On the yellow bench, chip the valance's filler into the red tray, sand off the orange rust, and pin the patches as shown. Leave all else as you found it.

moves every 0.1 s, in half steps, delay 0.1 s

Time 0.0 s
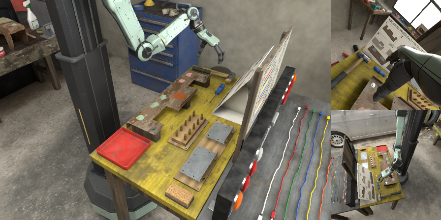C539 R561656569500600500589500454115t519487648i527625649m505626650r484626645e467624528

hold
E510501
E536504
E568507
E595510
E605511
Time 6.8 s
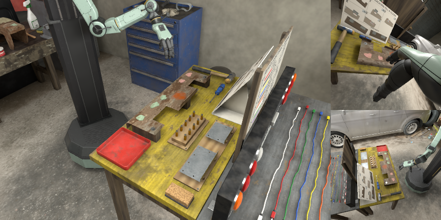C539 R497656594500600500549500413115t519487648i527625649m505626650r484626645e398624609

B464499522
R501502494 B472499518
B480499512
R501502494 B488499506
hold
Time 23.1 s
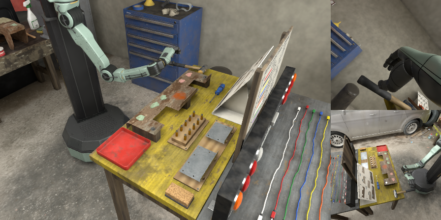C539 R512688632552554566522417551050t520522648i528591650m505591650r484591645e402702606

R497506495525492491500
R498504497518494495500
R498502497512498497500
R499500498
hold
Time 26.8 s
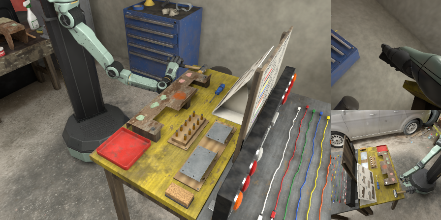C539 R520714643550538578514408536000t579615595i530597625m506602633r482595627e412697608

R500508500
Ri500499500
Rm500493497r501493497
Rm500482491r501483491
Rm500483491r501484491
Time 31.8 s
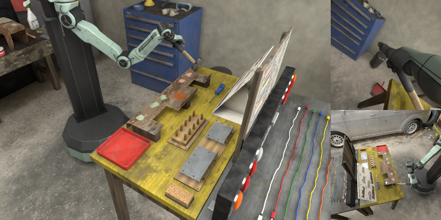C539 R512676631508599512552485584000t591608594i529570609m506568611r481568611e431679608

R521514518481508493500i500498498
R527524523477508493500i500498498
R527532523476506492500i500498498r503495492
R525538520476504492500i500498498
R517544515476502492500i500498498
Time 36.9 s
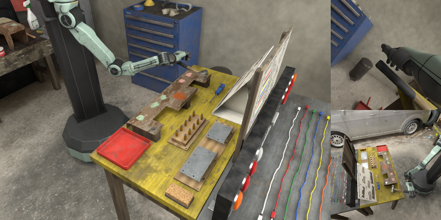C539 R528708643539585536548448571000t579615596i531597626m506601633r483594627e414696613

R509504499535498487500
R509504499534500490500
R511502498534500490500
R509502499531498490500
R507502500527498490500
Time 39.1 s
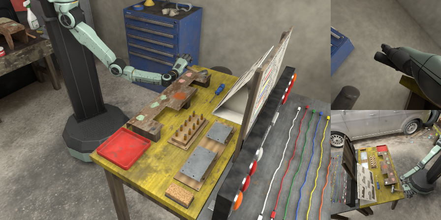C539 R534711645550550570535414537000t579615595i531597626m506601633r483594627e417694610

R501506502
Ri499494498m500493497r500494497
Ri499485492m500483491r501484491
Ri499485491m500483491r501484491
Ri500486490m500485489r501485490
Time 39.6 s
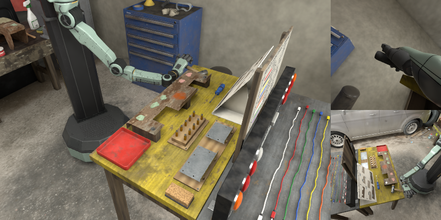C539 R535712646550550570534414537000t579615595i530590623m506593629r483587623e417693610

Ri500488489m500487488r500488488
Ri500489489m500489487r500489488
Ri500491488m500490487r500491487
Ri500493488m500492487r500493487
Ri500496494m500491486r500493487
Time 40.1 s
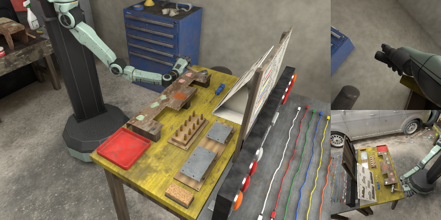C539 R535712646550550570534414537000t579615595i530570605m506571609r484566604e417693610

Ri500501502m500492486r500493486
Rm500492485r500493486
Ri501500499m500499499r500500499
Ri500499499m500500499r500500501
Ri500499498m500500499r500501500
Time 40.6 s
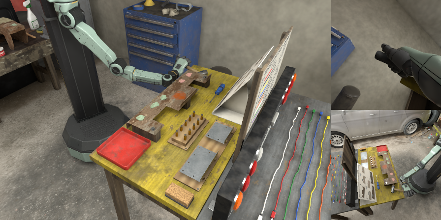C539 R535712646550550571534414538000t579615595i530569604m507561593r484556585e418693610

Ri500498498m500500499r500500499
Ri500498497m500500498r500500499
Rr500500499
Ri499498497m500499497r500500498
hold
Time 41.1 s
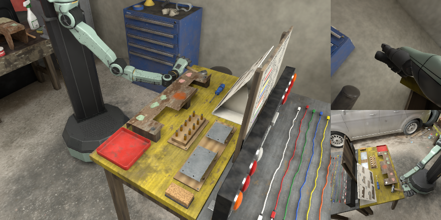C539 R535712646550551570534414538000t579615595i530568603m507561594r484557586e418693610

Rr500500498
Rm500499497
Rr500500498
hold
Rr500500498
hold
R499504498500502500500
R499502498498502504500r500500498
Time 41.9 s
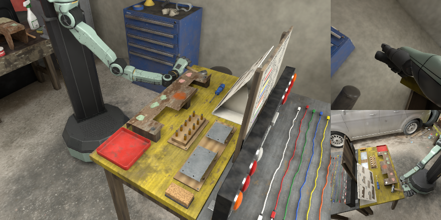C539 R535712646550551570534414538000t579615595i530567602m506561593r484557583e418693610

R499502498494502509500
R502498499490502514500
R503494501487504520500m500499497r500500498
R503492501483504525500
R503492501481504526500i500498498r500500498
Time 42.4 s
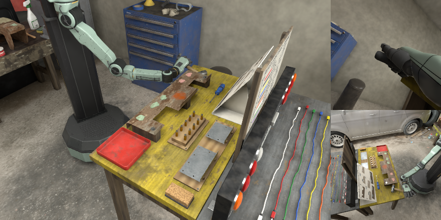C539 R535713646542563565546423544000t580614595i529567601m506561592r484556582e417694610

R504488500481504526500i500498498m500499497
R504488500479504527500i500498498r500500498
R503486501479504527500i500498498
R503484501479504527500i500498498
R502476499479504527500i500498497m500499497
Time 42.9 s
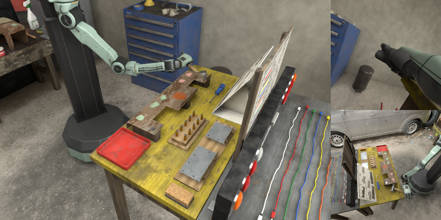C539 R535711646523582552565447554000t581614595i529566600m507560591r484555583e421691611

R501468497478504526500
R499460498477504524500
R496452498476504525500
R491438494476502522500
R489430490477502517500
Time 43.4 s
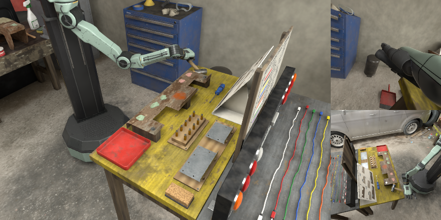C539 R534703645500592540577475559000t581615593i529565599m507560593r484555587e430682613

R488424489478502514500
R487430491478502514500i500499498
R491444494480502510500i500499498
R492470498485500507500t496502500i500499498m500500497
R496492500492500505500t496502499i500499498r500500498
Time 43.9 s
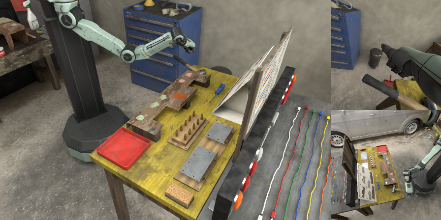C539 R530685642487595528580493560000t579615595i529563596m507559588r484556580e438671613

Rt496502499i500499498m500500497
Rt496502499i500499498r500500498
Rt495502499i500499498m500500498r500500498
R500500500502500499500i500499498m500500498
R499506498503500493500t500500501i500499497m500500501r500500502
R498514497509500487500t506497501i500501499m500502508r500501509
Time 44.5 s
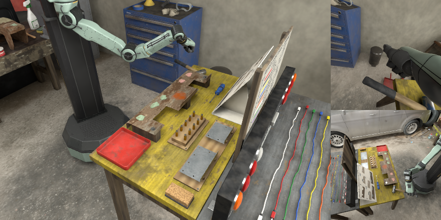C539 R530685642486596526580496560000t571618594i529561592m507560584r484556577e439670614

R495520496511498481500t508496501i500506509m500506517r500505519
R496526493515498476500t506497501i500501500m500503508r500502508
R496530493518498472500i500505507m500504510r500506510
R494532494518498469500i500502503m500504506r500504506
R495530496518500469500i500507510m500508512r500509515
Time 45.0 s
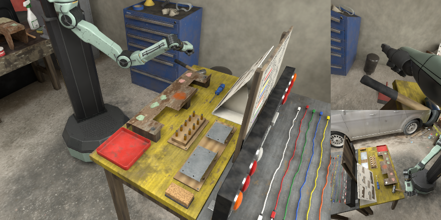C539 R530691641504593537576473559000t579614595i529564595m507563597r484559592e430682612

R496530498519500471500i500502503m500504505r500502504
R498530497519498471500i500506508m500508511r500506509
R501532497518498469500i500509513m500510516r499509513
R502532499518498469500i501521520m500521521r499520520
R503530501519498471500i501518514m500526517r498525517
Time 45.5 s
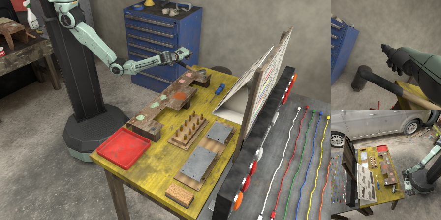C539 R530698641530580552563443553000t579614596i529573609m507574616r484569609e417693610

R503526501519498471500
R504526502518500469500i500510504m500511504r499510504
R507530507518500472500r500503501
R508534512514498477500
R508526512509500485500
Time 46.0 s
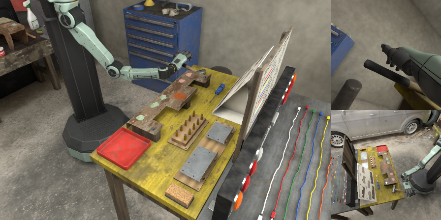C539 R532705643549558565542419541000t579614596i530595625m507601633r482594627e412697610

R504514507506500491500
R502506503
hold
hold
hold
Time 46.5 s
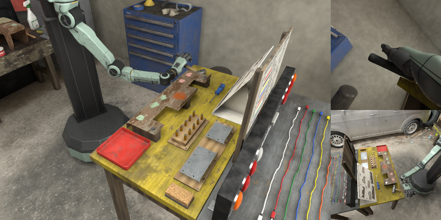C539 R534709644553551568535414537000t579614596i530597626m507601633r483594627e413696610

hold
R499508503499502498500
R502518506
R502522506
R502518503500502500500
R501510502
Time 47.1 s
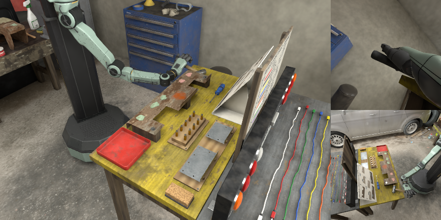C539 R534712645554551567535414537000t579614596i530597626m507601633r483594627e414696611

hold
hold
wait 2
Ri500494497m500494497r500494497
Ri500485491m500483491r501484491
Ri499485491m500484490r501484491
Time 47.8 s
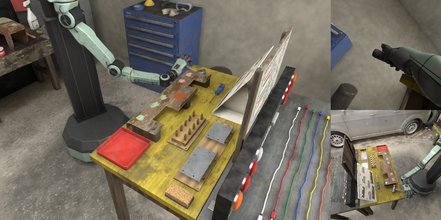C539 R534713645554551567536414537000t579615595i530596625m507600633r483593626e413696611

Ri499486490m500485489r501486490
Ri500488489m500487488r500488488
Ri500489489m500488488r500489488
Ri500491488m500490487r500491487
Ri500499499m500492487r501493487
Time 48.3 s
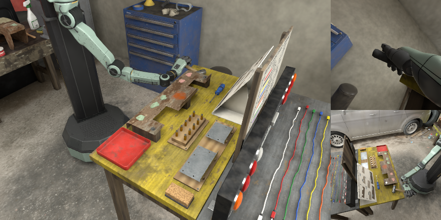C539 R534713645554551567536414537000t579615595i530572608m507574614r484569608e413696611

Ri500501502m500492486r501493487
Rm500492486r500493486
Ri500501501m500492485r499493486
Ri500499499m499500500r500498497
R499502498501500497500i500499498m500500499
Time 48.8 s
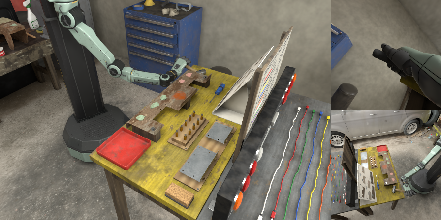C539 R534713646554551567536414537000t579615595i529571608m507562595r484557587e414696611

Ri500498498m500500499r500501500
Ri500498497m501500499r500500499
Ri500498497m500499498
Ri500498497r500500499
Ri500498497
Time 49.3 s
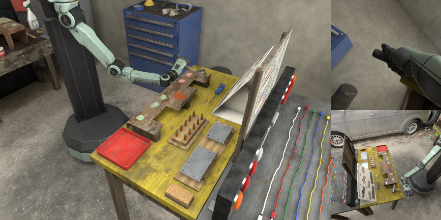C539 R534713646554551567535414537000t579615595i529570605m507562596r484557587e414696611

Rm500499497r500500498
hold
Ri500498497
Rm500499497r500500498
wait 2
R501506497496502498500m500499497r500500498
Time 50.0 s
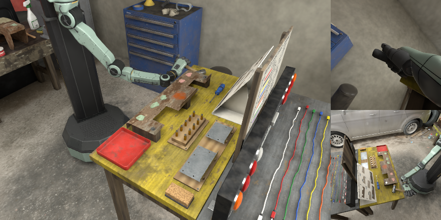C539 R534713646554551567535414537000t579615595i530568604m506560595r484556586e414696611

R501510497491502494500
R501516494486500493500i500498497
R500520493481502493500m500499497r500500498
R499518491479504501500
R497516492479506511500
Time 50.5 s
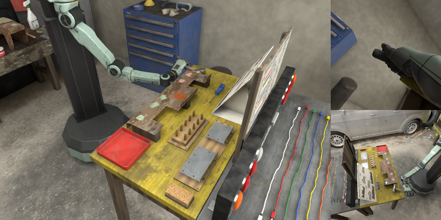C539 R535716645557557560532418547000t579615594i530568604m506560594r484556585e414696611

R497514492479508516500r500500498
R495514492479508516500m500499497
R495514492481508515500i499498497r500500498
R496512490481508515500
R495512492480510517500r500500498
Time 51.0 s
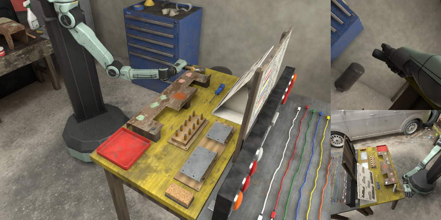C539 R533721642549575544547435559000t579615594i529567604m506559594r484555584e411698612

R495510492483510518500
R495508492483510518500m500499497
R495508492483510518500r500500498
R495506492483510518500
R495506492483510518500i500498497
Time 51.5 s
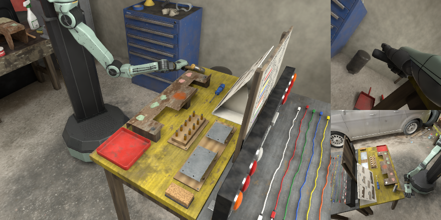C539 R531723639537589525563456564000t579615594i529566603m507558593r485554584e410699615

R495506492483510518500
R493504493484510520500m500499497r500500498
R494502494484512520500
R494500494484512520500i500499497
R493498493486512519500r500500497
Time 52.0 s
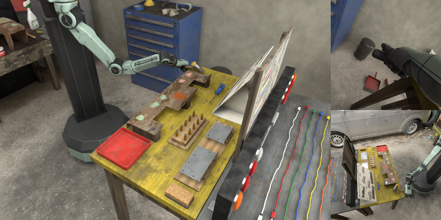C539 R529725636521598507576479562000t580615594i529565603m507558593r485554584e414697618

R493498493487510520500m500499497
R492498495485510521500i500498497
R492498495484510520500m500499496
R495498496485510517500
R495500496486510516500r499500497
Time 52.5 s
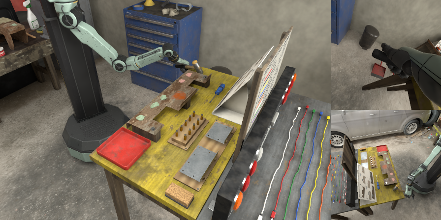C539 R526725634501600493583503555000t580615594i529563602m507557593r485553583e420692621

R498500497490506511500i500499497
R498500497493504507500
Ri500499497
Rr500500497
hold
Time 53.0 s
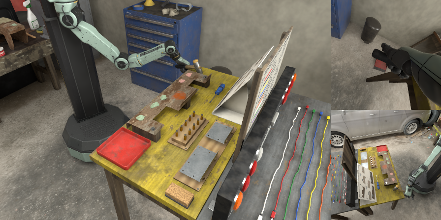C539 R524724634492599487585513551000t580615594i529563602m507556592r484552582e424689623

R500500500500500500500i500499497
hold
hold
R505484504501502497500m500500496
R508466509503506498500
R516446514505506497500i500499496
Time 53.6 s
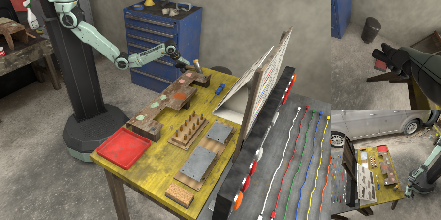C539 R524724634491599488585514550000t580615594i529562602m507556592r484552582e424689623

R520436516503508493500
R522440517505512492500
R524446515509514492500i500499496
R527446513509516492500m500500496
R529438512509516492500
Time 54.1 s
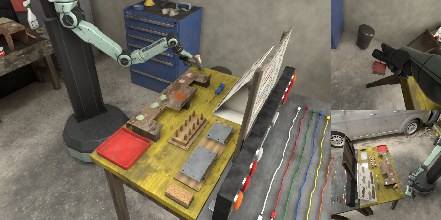C539 R530710638493600499590507542000t580615594i529562602m507556592r484552582e430683623

R530436514506516491500
R529442512504516491500
R524454511504512491500
R516466506502508492500
R507480503
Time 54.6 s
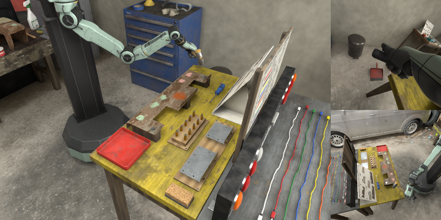C539 R539695642498599511596498529000t580615594i529562602m507556592r484551582e435677623

R501490502493502497500
hold
hold
R499496498492500498500
hold
hold
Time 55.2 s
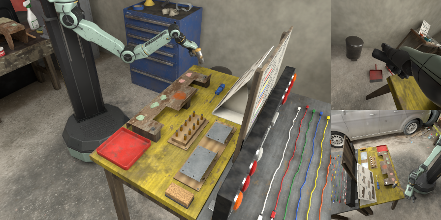C539 R540693643499599512596497527000t579616594i529562602m507556592r484551582e435676624

hold
hold
R499494498492500498500
hold
R498494501
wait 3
R495442458502510492500
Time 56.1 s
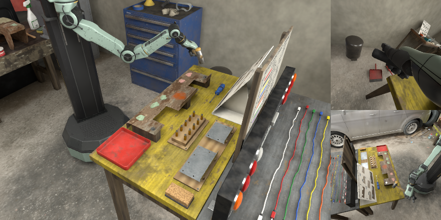C539 R540693643499599512596497527000t579616594i529562602m507556592r484551582e435676624

R489388417509522487500
R488366399513526487500i500499496
R484396415517524494500i500499496
R461540487537518524500r500500497
R441670552556510550500
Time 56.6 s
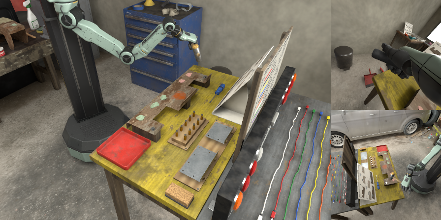C539 R537669625510596525599488508000t579616594i529561602m507556593r484551581e437673612

R482562521512502516500
R538368452458498468500t498500501i500499492r500500498
R517434478486500483500m500500495r500501495
R459620543538504533500t502496504i500499495
R473592529522504524500i500499495m500500497
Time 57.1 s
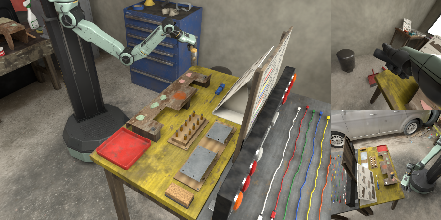C539 R535673626504594533600494505000t577617593i528558601m507554589r484551579e435675611

R538386459463498469500t502498502
R526404467478498476500t498500500m500500497r500500497
R464586530529504527500t503496504i501499495m500500496r500500496
R464616540531506530500i501499495m500500497
R528430473475500480500m500500497
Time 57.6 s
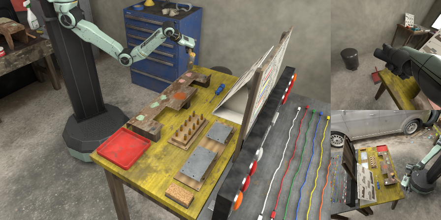C539 R531683630496591542600502504000t576617593i528556599m507552586r484550578e432679612

R535382461469496470500t498500500r500500498
R477542517518502513500t502496504i500499495
R457628544536504534500i500500495m500500497
R512478490488500493500i500500495r500501498
R541370457461498465500i500498494m500500497r500501498
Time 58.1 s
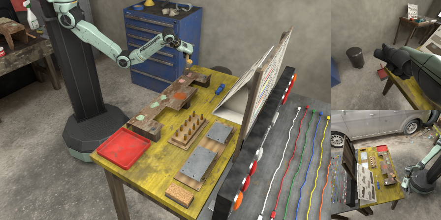C539 R530687631494589545600505503000t578615594i529556599m507550584r485548575e431681612

R492504503504500502500
R452634547538504537500m500500497
R498518504500500504500i500500495m500500497r500501498
R544362450459498465500t498500501i500499493
R505470490497500492500r499501497
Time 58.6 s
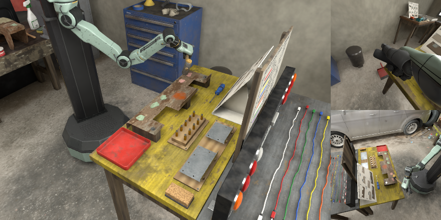C539 R532683629497592538600502504000t578617592i529554598m507549582r485547575e432679612

R452638552541504538500t501498503i500500495m500500497
R488594552522504524500i500500495m500500497r500500498
R551430517478500483500t500499502
R548408505479496475500t499500502m500501497r500502496
R515450498490498488500t499498504i500500496
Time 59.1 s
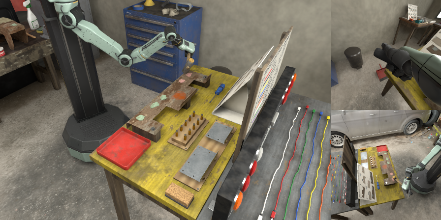C539 R536682634498592538600501503000t580616592i528552595m507548579r485546574e434677615

R498488497i500500496
R501496497494502499500m500500497
Ri500500496
Ri500500496
Rr500501497
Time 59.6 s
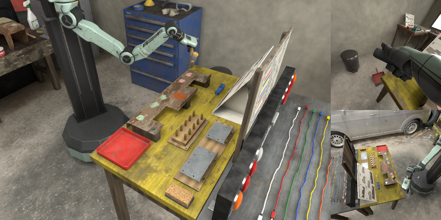C539 R538677633502593537600496504000t581616592i528550594m507547577r485546572e436675615

Ri500500496
R506484491489502490500m500500497
R519460474480508472500
R526442459474514460500i500500496
R528438458474514455500
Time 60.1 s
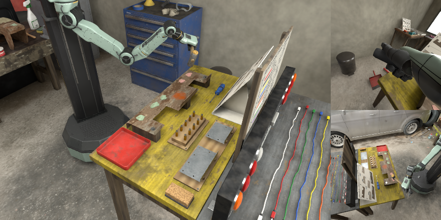C539 R541673630513594533599486501000t581616592i528550593m507546577r485545571e435676614

R510510482493512478500
R471652528534508523500m500501497r500501497
R461668539540504534500i500500496
R508468490485500491500
R532358465459500469500t496502500m500501497r499501498
